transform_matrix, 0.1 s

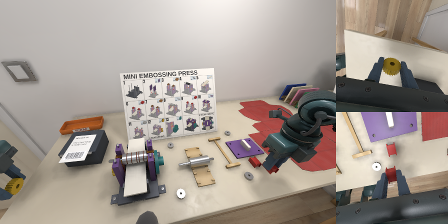R 290 -362 954, 0 1 -100, 5 -100 -1, 21. L 333 383 951, 1 0 -100, 100 5 1, 37. Base. Head -8 35. Camera 116 -13 1305, 81 -11 -57, -14 -99 0
right matrix: 0.999 0.052 -0.004 0.290 0.052 -0.999 0.006 -0.362 -0.004 -0.006 -1.000 0.954; gripper: 0.021
left matrix: -0.052 0.999 0.010 0.333 0.999 0.052 -0.003 0.383 -0.003 0.010 -1.000 0.951; gripper: 0.037
base: 0.000 0.000 0.000
head: -0.139 0.609

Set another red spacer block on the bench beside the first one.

right matrix: 0.999 0.052 -0.001 0.289 0.052 -0.999 0.002 -0.371 -0.001 -0.002 -1.000 0.916; gripper: 0.000
left matrix: -0.052 0.999 0.010 0.333 0.999 0.052 -0.002 0.384 -0.003 0.010 -1.000 0.951; gripper: 0.000
